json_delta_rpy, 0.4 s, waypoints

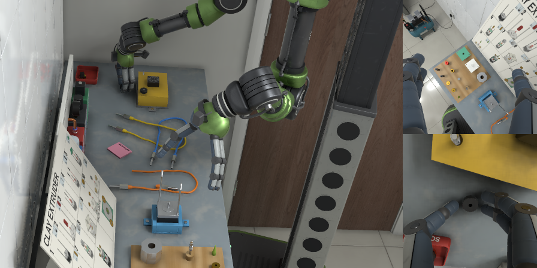R 624 -176 18, -2 3 -100, -61 79 4, 33, tips 0 -26 145, 12 25 146, -12 24 147. L 249 584 364, 23 51 -83, 91 -42 0, 126, tips 0 75 145, 12 -74 147, -12 -74 147. Base. Camera 91 1661 1281, 10 -79 -60, -97 -21 12

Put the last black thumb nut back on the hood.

{"right": {"position": {"x": -0.4, "y": -0.6, "z": 0.0}, "rotation": {"roll": 0.0, "pitch": 0.1, "yaw": 0.0}, "grip": 0.19, "thumb": {"thumb_x": 0.0, "thumb_y": 4.0, "thumb_z": 0.0}, "index": {"index_x": 0.0, "index_y": -10.0, "index_z": 0.0}, "middle": {"middle_x": 0.0, "middle_y": -5.0, "middle_z": 0.0}}, "left": {"position": {"x": -0.1, "y": -0.2, "z": 0.1}}, "base": {"forward": 0.1, "left": 0.1, "turn_left": 0.0}}
